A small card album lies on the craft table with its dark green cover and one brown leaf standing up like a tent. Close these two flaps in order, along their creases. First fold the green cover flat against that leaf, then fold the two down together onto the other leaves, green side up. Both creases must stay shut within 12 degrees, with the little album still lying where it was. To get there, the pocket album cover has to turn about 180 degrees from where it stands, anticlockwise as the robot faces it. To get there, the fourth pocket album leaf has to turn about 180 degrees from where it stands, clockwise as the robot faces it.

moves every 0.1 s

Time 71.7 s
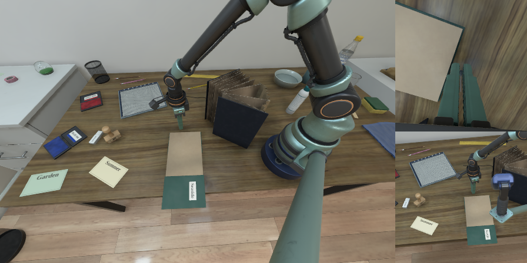C554 R480617340500600500470500596004

R476495457
R476498457
R476500456500499500500
R476501457
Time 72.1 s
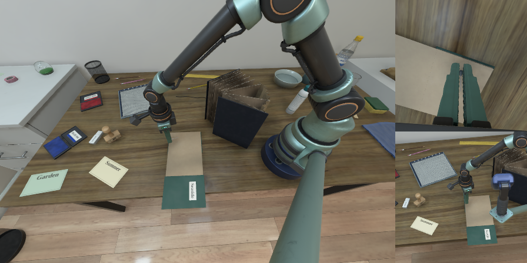C554 R470616322500600500470500595005

R476503457
R477505457500501500500
R479507458
R482509461500501501500
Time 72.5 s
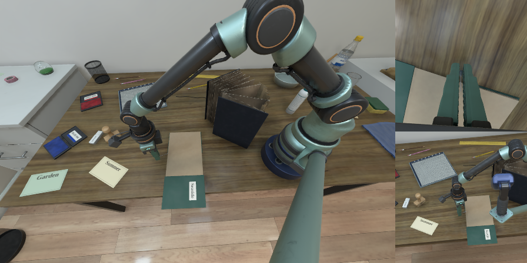C554 R461618306501600500470500596005

R487510469500501501500
R492510479
R497506491500501500500
hold
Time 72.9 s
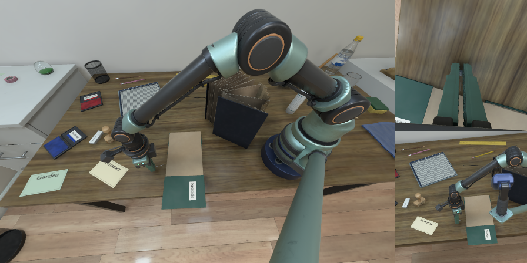C554 R458622296500600500472500596005

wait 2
R500500500
hold
R501503501
R502505502
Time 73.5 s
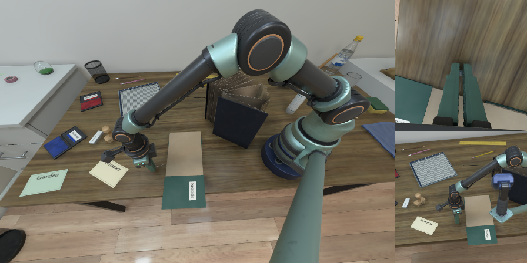C554 R458622297500600500472500596005

R504504502500501501500
R506502501
R510501501500500500500
R513501501
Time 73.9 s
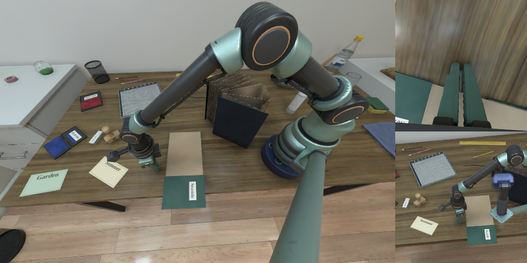C554 R461623297500600500473500596005

R512500500
R510499500
R507496500
R503493501
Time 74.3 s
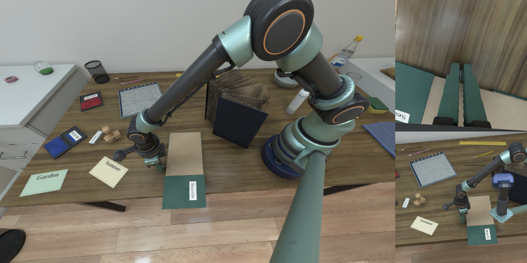C554 R465623297500600500472500596005

R501491501
R500489502
R500490502
R500491503500501500500
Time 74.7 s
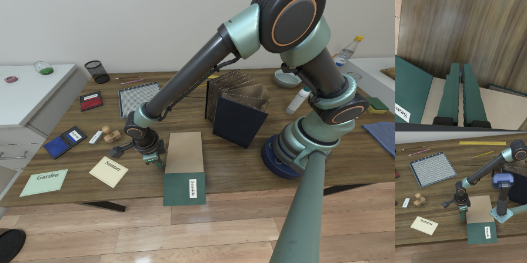C554 R465618298500600500473500596005

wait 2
R500500500
hold
R500501499
R500506498500499500500
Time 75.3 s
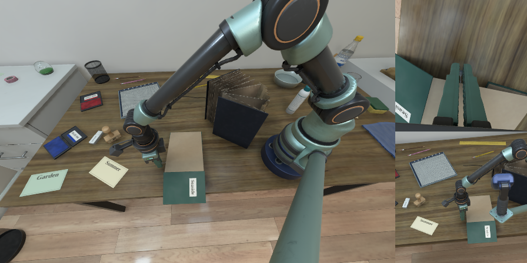C554 R465617298500600500473500596005

R500512496
R500513495500499500500
R500511493500498500500
R500507489500497500500
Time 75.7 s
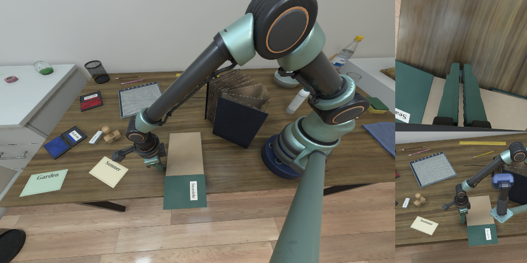C554 R465622296500600500471500596005

R500503485500497500500
R501501483500496500500
R501499485500496500500
R501495491
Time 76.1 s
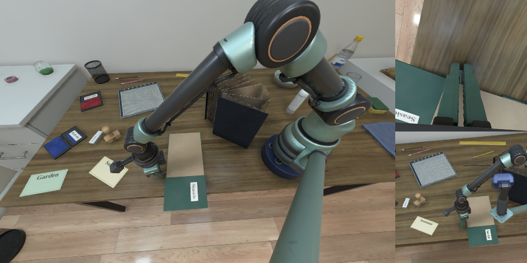C554 R465623290500600500466500594005

R500490496
R500487500
R500485502
R500483505500501500500
